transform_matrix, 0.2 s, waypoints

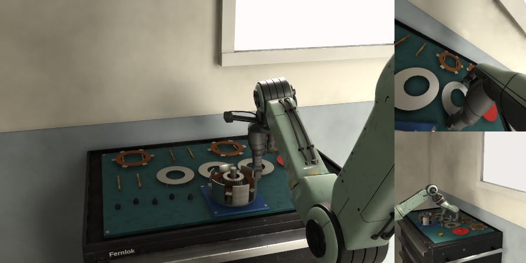R 654 -122 17, 1 0 -100, 89 -46 1, 68, tips 19 -4 148, 19 113 150, 8 53 90, -13 49 80. Base. Camera -142 362 476, 87 -34 -37, -37 -93 0
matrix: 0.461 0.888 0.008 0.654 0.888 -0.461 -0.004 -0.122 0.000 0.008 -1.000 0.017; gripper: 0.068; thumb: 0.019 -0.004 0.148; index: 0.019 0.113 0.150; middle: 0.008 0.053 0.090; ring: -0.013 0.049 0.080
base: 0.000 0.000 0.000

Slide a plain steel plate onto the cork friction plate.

matrix: 0.461 0.887 0.013 0.654 0.888 -0.461 -0.008 -0.122 -0.001 0.016 -1.000 0.015; gripper: 0.051; thumb: 0.019 0.004 0.149; index: 0.019 0.108 0.150
